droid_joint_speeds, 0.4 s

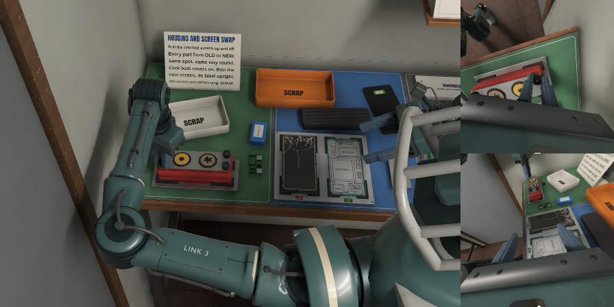R joints 129 47 -122 132 -67 12 -5, 365 4 147, 20 84 -51, 97 -24 -1, 78. L joints 106 71 -98 89 95 -97 155, 455 441 70, 0 0 -100, 68 73 0, 16. Torso joints 287. Base. Camera -308 417 1010, 62 -11 -77, -17 -98 0

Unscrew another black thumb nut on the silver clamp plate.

[0.00, 0.00, 0.01, 0.00, 0.01, 0.01, 0.00, 0.29, -0.03, -0.01, 0.05, 0.00, -0.02, -0.03, -2.04, 0.71, -0.003, 0.000, 0.000, 0.000]
